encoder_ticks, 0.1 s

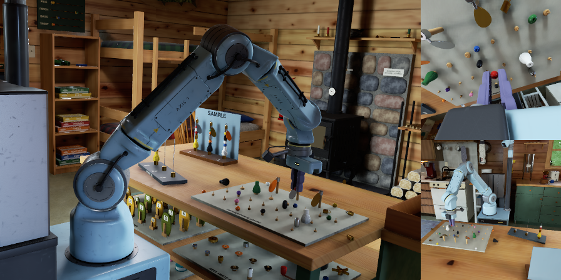R joints 36 36 27 95 -37 62 -3, 565 -169 85, 0 0 -100, -27 -96 1, 12. Torso joints 465. Base. Camera -426 -871 432, 67 72 -19, 74 -67 6
2459,2461,2350,3133,1632,2756,2010,12,465,0,0,2048

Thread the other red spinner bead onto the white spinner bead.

2396,2421,2355,3174,1649,2751,2080,9,465,0,0,2048
